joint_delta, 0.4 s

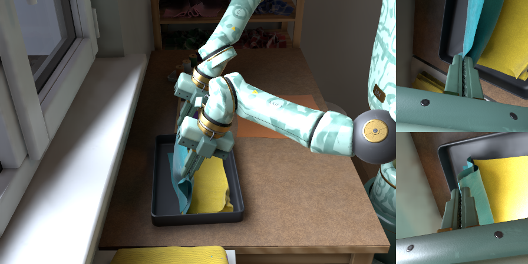R joints 87 13 -117 68 -130 57 -32, 610 -96 111, 44 0 -90, -90 1 -44, 2. L joints 52 13 -53 70 52 -90 -21, 606 115 110, 43 1 -90, -90 1 -43, 3. Torso joints 395. Base. Camera 616 889 715, -4 -84 -54, -100 6 -3

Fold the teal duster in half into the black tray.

R486506493523491503519499 L472511496527503490515499 B500500500
